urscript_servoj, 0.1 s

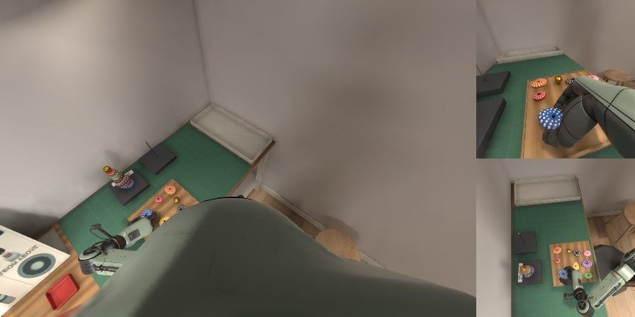R joints -78 21 60 -47 -104 167, 369 414 27, 61 13 -78, 21 -98 0, 33, tips 20 17 149, 20 87 150, 8 52 78, -13 50 70. Torso joints 735. Base. Camera 99 -9 900, 53 -7 -84, -13 -99 0
servoj([-1.3604, 0.3672, 1.0520, -0.8154, -1.8209, 2.9089])
rq_move(181)
set_thumb([0.020, 0.017, 0.149])
set_index([0.020, 0.087, 0.150])
set_middle([0.008, 0.052, 0.078])
set_ring([-0.013, 0.050, 0.070])
set_torso([0.735])
set_base([0.000, 0.000, 0.0000])

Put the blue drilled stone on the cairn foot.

servoj([-1.3546, 0.3613, 1.0872, -0.8235, -1.8366, 2.8831])
rq_move(214)
set_thumb([0.021, 0.039, 0.146])
set_index([0.023, 0.066, 0.146])
set_middle([0.008, 0.053, 0.077])
set_ring([-0.013, 0.051, 0.068])
set_base([0.000, 0.000, 0.0003])
